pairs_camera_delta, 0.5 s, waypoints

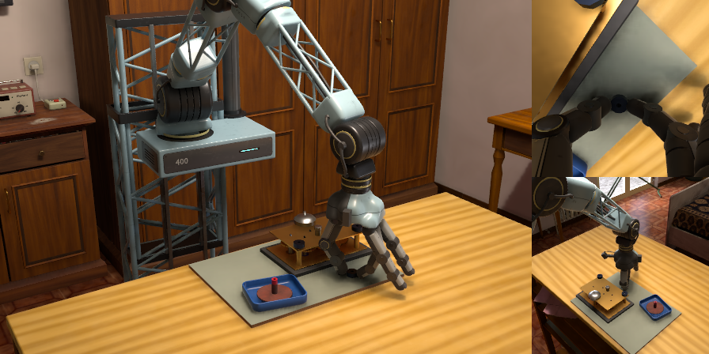R 182 187 1391, 1 93 36, 92 13 -38, 19, tips 0 -24 176, 30 109 169, 0 18 178, -30 106 171. Camera 699, -1 -94 -35

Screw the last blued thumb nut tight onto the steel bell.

position x=-12 y=-81 z=-12 rotation rx=-0.2 ry=-16.9 rz=-6.7 grip=-15 thumb thumb_x=+0 thumb_y=+9 thumb_z=-3 index index_x=+0 index_y=-3 index_z=+2 middle middle_x=+0 middle_y=-11 middle_z=-4 ring ring_x=+0 ring_y=+2 ring_z=-2
